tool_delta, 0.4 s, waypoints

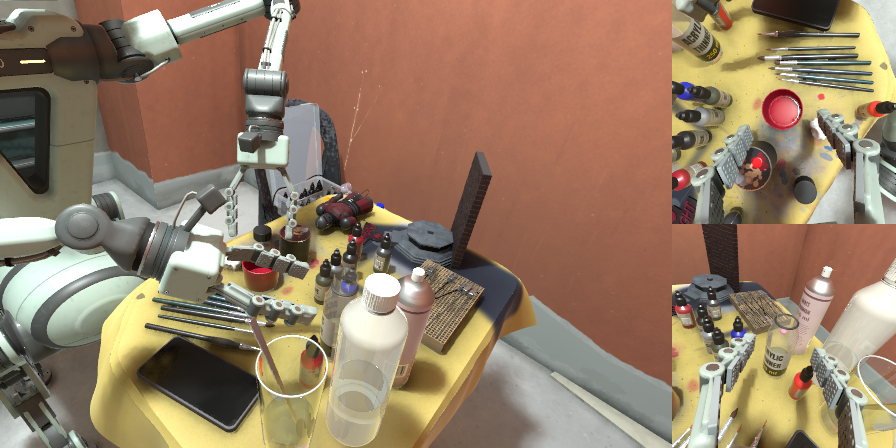R -14 335 361, 91 39 16, 17 0 -99, 73. L -94 368 542, 3 91 -42, -100 0 -9, 83. Camera 461, 5 53 84, 99 -10 0

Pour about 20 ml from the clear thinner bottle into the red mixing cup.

R499500533 L499499534
